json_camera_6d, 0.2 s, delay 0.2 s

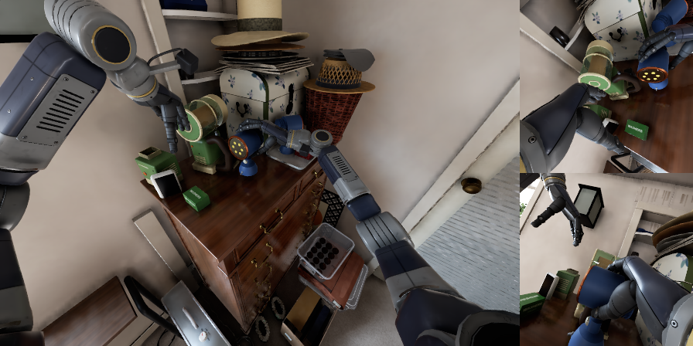R -42 -104 592, -84 38 39, -49 -83 -27, 79, tips 15 1 125, 21 95 126, 4 96 125, -13 95 121, -28 94 107. L -204 -94 442, 2 77 63, 9 63 -77, 96, tips 15 12 123, 21 -106 124, 4 -106 125, -13 -107 122, -28 -104 102. Camera 449, -2 -78 -62
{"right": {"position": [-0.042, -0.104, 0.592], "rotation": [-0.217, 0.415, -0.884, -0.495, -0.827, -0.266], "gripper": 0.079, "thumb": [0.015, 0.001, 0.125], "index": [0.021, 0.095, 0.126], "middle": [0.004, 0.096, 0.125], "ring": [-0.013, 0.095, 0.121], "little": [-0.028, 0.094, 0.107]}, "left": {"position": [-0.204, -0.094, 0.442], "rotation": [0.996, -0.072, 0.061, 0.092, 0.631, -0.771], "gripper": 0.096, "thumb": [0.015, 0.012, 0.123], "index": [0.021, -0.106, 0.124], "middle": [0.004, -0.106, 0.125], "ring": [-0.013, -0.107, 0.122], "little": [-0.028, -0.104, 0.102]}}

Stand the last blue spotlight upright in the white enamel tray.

{"right": {"position": [0.019, -0.124, 0.612], "rotation": [-0.451, 0.365, -0.815, -0.401, -0.898, -0.181], "gripper": 0.064, "thumb": [0.015, 0.034, 0.122], "index": [0.020, 0.081, 0.128], "middle": [0.005, 0.087, 0.125], "ring": [-0.012, 0.089, 0.122], "little": [-0.028, 0.094, 0.107]}, "left": {"position": [-0.203, -0.094, 0.442], "rotation": [0.996, -0.072, 0.061, 0.092, 0.631, -0.770], "gripper": 0.096, "thumb": [0.015, 0.012, 0.123], "index": [0.021, -0.106, 0.124], "middle": [0.004, -0.106, 0.125], "ring": [-0.013, -0.107, 0.122], "little": [-0.028, -0.104, 0.102]}}
